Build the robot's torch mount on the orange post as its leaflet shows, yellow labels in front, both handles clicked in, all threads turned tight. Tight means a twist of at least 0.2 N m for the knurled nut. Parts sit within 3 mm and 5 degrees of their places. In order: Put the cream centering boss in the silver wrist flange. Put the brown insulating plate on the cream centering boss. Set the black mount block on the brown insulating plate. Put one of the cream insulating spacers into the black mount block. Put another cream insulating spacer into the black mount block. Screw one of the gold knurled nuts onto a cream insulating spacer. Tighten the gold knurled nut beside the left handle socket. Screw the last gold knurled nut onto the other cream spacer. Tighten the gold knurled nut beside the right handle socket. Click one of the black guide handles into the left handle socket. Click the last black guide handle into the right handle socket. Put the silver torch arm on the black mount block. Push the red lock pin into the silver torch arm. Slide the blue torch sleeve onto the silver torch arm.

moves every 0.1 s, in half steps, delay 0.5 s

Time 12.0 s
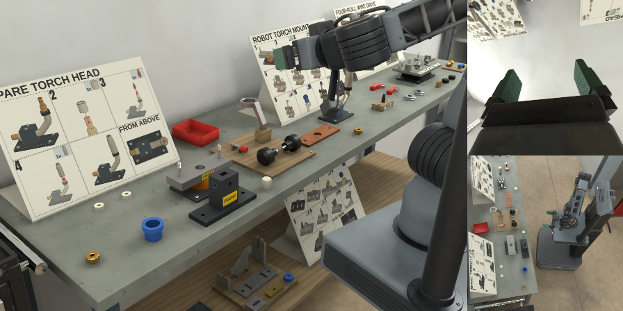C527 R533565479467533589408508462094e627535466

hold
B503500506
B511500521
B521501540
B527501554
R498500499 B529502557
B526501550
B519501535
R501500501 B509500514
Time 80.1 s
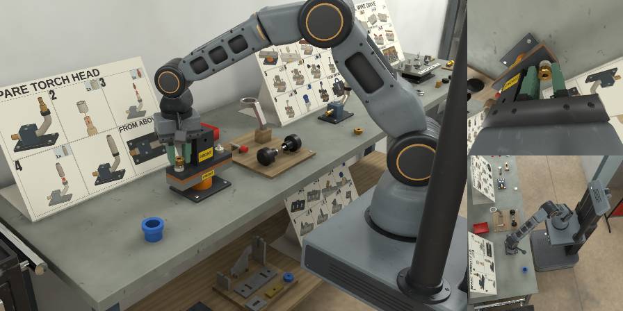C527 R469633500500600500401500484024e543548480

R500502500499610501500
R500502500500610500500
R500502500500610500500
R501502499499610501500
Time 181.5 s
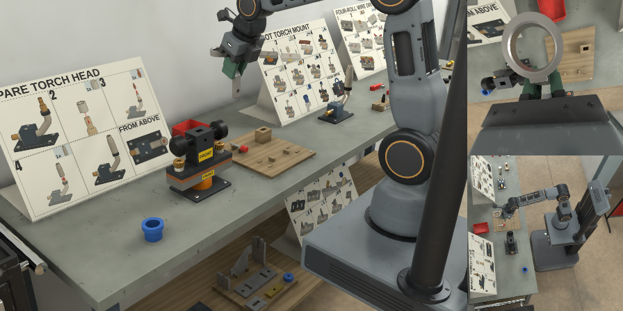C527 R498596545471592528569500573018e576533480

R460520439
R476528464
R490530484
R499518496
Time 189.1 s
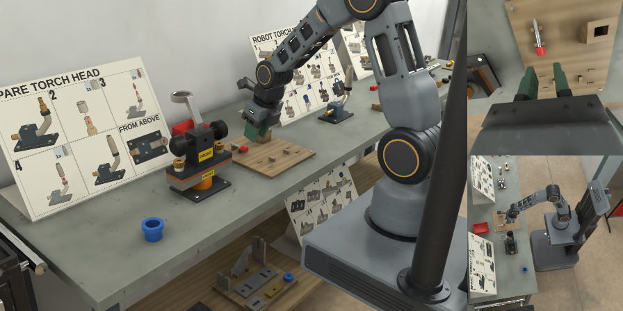C527 R514640551479596520568500573030e568538492

R491532506
R497516503
hold
hold
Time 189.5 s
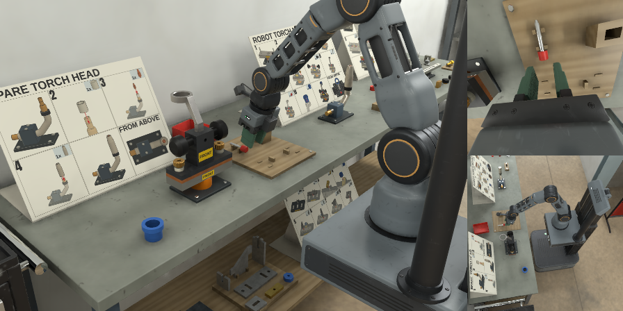C527 R512648551479596519569500573030e563542497

R500498500500500500470
hold
hold
hold
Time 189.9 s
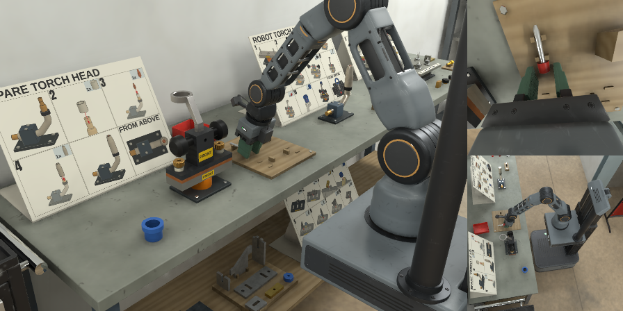C527 R510654552479596519569500573030e561545500

hold
hold
hold
hold
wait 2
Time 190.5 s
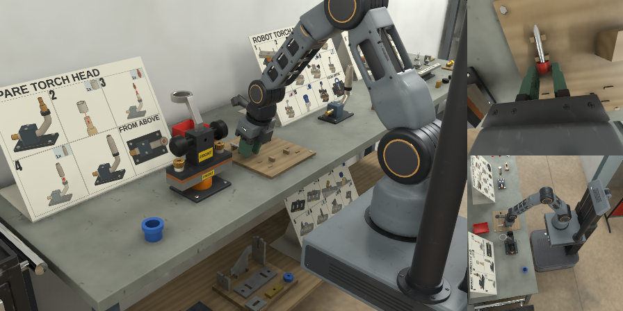C527 R510653552479596519569500573017e561545499

R501480499
R504458490
R512442469
R519436448
R523428432
R526426427
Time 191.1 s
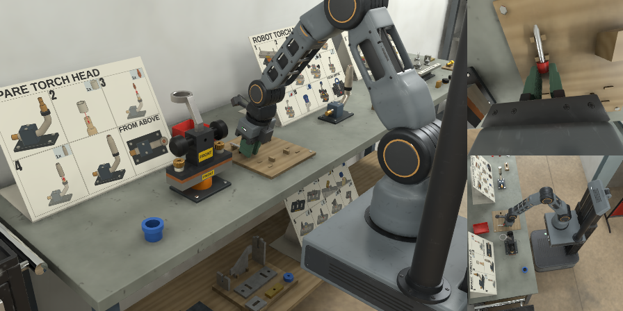C527 R510653552479596519569500573016e561545500

R525426423
R522432420
R512446410500498500500
R501462401
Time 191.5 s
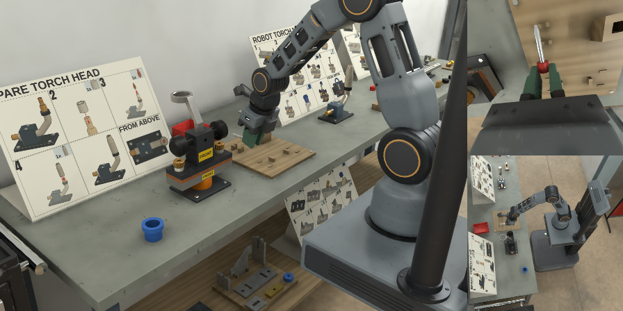C527 R513641544479596520569500573016e570536487

R490480395
R477492394
R456500403
R435502419
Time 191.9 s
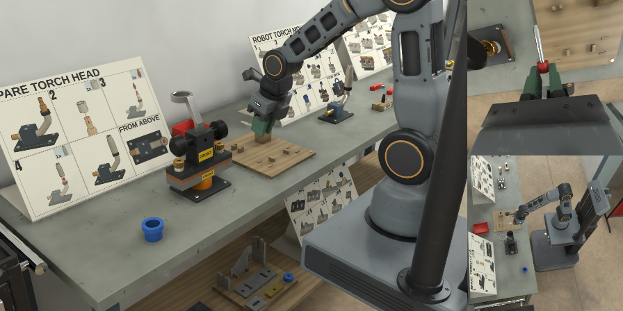C527 R518627530479596520569500573016e581532474

R424508440
R430514460
R449520482
R469524500
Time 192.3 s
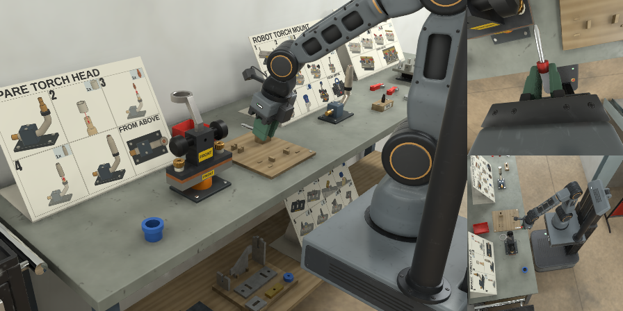C527 R517622509479596521568499573016e592531465

R486516505499500501500
hold
hold
hold
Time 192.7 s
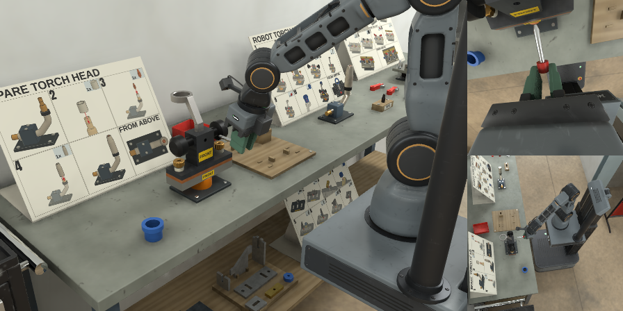C527 R502624495479596520568499573016e581531469

hold
hold
hold
R499500501
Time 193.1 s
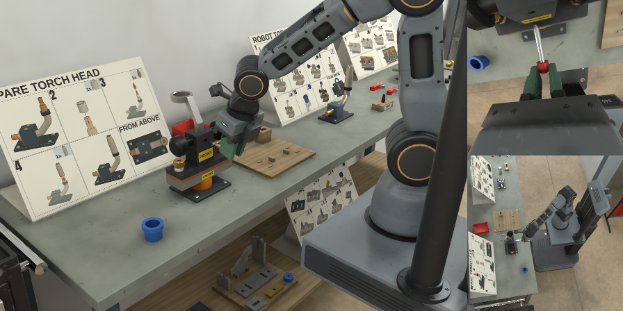C527 R499626495479596520568500573016e578532469

R496500504
R494500506
R494500506
R494500506
R494500506
R491498506
R491498508
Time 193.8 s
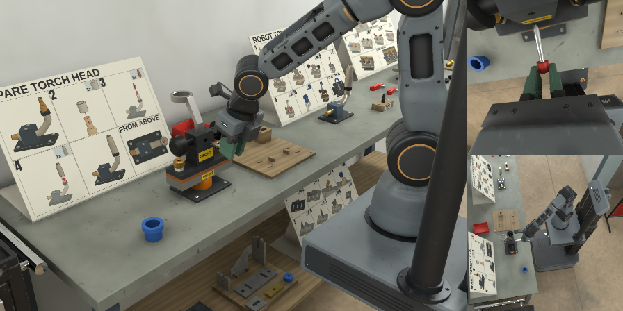C527 R498626496479596520568500573016e577532470

R491500508
R491502508
R491500508
R491500508499500499500
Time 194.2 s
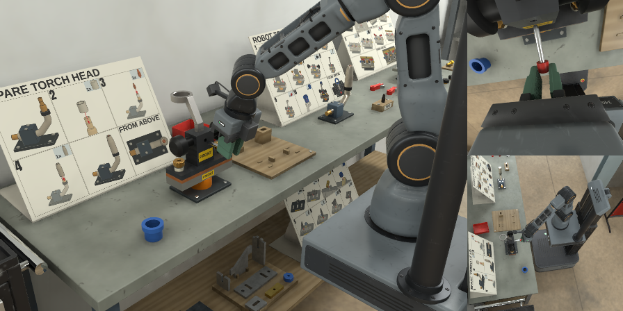C527 R497626497479596520568500573016e576532470

R491500508
R491502508
R491502508
R491502508
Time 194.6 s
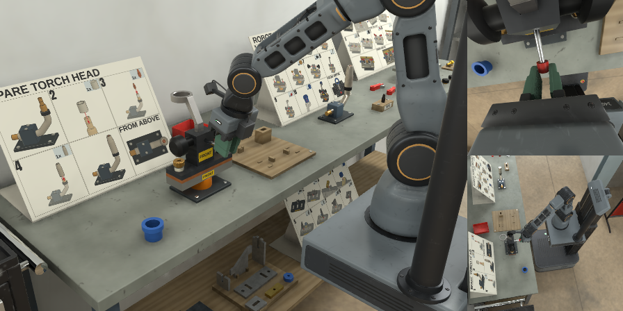C527 R495626498479596520568500573016e575532471

R491500508
R491502508
R491502508
R491502508
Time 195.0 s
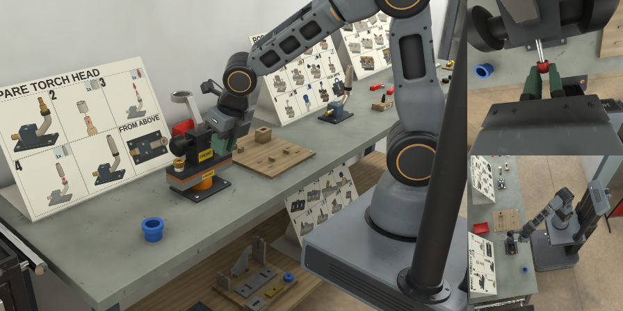C527 R494626500479596520568500573016e573533471

R491502508
R491502508
R491502508
R491502508
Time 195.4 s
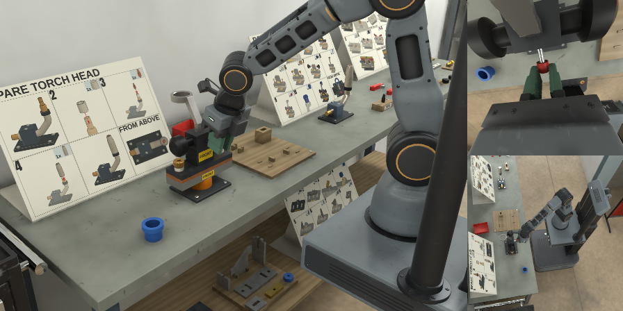C527 R492626502479596519568500573016e571533472

R493502510
R493502510
R491502508
R490502510
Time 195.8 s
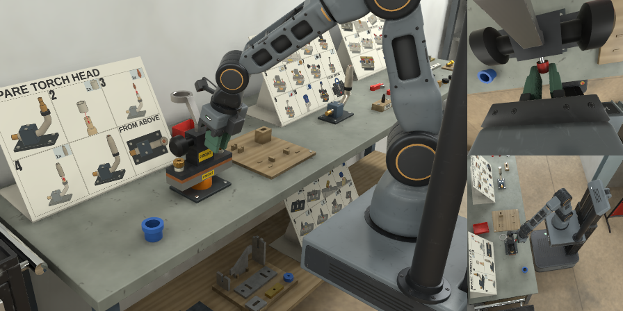C527 R490626503479596519568500573016e569534473

R489502511
hold
R497502503500500500500
R497502503501500501500
